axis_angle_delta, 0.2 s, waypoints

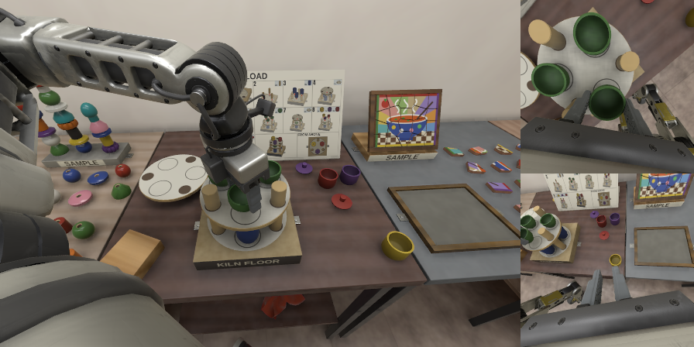R 399 -166 275, 41 50 -77, 77 -64 -1, 19. L 312 204 186, 12 -4 -99, -34 -94 0, 57. Base. Head 32 43. Camera 111 44 472, 63 39 -68, 53 -85 0

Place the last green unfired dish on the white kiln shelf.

right position: 0.0 0.0 0.0
left position: 0.0 0.0 -0.5; gripper: 5.1
base: 0.0 0.0 0.0
head: 0.1 -0.1
